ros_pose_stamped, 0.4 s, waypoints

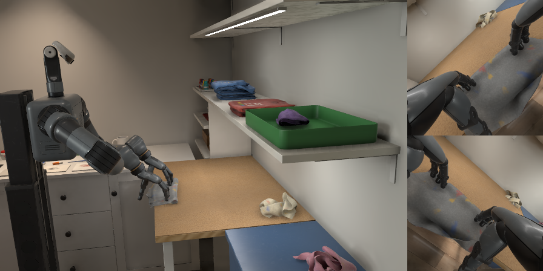R 420 -77 850, -4 -1 -100, 100 -1 -4, 96, tips 17 -11 122, 29 104 124, 6 104 125, -18 105 121. L 449 101 848, -2 1 -100, -99 15 2, 96, tips 17 12 122, 29 -104 124, 6 -105 125, -18 -105 121. Base. Camera 427 -1634 1463, 14 97 -22, 99 -15 -4
right_pose: {position: {x: 0.4202, y: -0.0770, z: 0.8496}, orientation: {x: -0.710, y: -0.704, z: 0.015, w: 0.011}}
right_gripper: {position: 0.0960}
right_thumb: {thumb_x: 0.0166, thumb_y: -0.0111, thumb_z: 0.1225}
right_index: {index_x: 0.0289, index_y: 0.1044, index_z: 0.1237}
right_middle: {middle_x: 0.0056, middle_y: 0.1041, middle_z: 0.1252}
right_ring: {ring_x: -0.0178, ring_y: 0.1046, ring_z: 0.1213}
left_pose: {position: {x: 0.4491, y: 0.1011, z: 0.8483}, orientation: {x: 0.650, y: -0.760, z: -0.013, w: 0.004}}
left_gripper: {position: 0.0960}
left_thumb: {thumb_x: 0.0166, thumb_y: 0.0115, thumb_z: 0.1223}
left_index: {index_x: 0.0289, index_y: -0.1043, index_z: 0.1237}
left_middle: {middle_x: 0.0056, middle_y: -0.1053, middle_z: 0.1246}
left_ring: {ring_x: -0.0178, ring_y: -0.1046, ring_z: 0.1214}
base: {forward: 0.0000, left: 0.0000, turn_left: 0.000}

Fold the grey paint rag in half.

right_pose: {position: {x: 0.4061, y: -0.0763, z: 0.8483}, orientation: {x: -0.710, y: -0.704, z: 0.018, w: 0.013}}
right_thumb: {thumb_x: 0.0167, thumb_y: -0.0110, thumb_z: 0.1231}
right_index: {index_x: 0.0287, index_y: 0.1045, index_z: 0.1237}
right_middle: {middle_x: 0.0056, middle_y: 0.1008, middle_z: 0.1255}
right_ring: {ring_x: -0.0181, ring_y: 0.1048, ring_z: 0.1212}
left_pose: {position: {x: 0.4390, y: 0.1016, z: 0.8453}, orientation: {x: 0.650, y: -0.760, z: -0.017, w: 0.009}}
left_thumb: {thumb_x: 0.0169, thumb_y: 0.0123, thumb_z: 0.1221}
left_index: {index_x: 0.0290, index_y: -0.1048, index_z: 0.1236}
left_middle: {middle_x: 0.0056, middle_y: -0.1012, middle_z: 0.1253}
left_ring: {ring_x: -0.0180, ring_y: -0.1046, ring_z: 0.1214}
base: {forward: -0.0001, left: 0.0000, turn_left: 0.000}
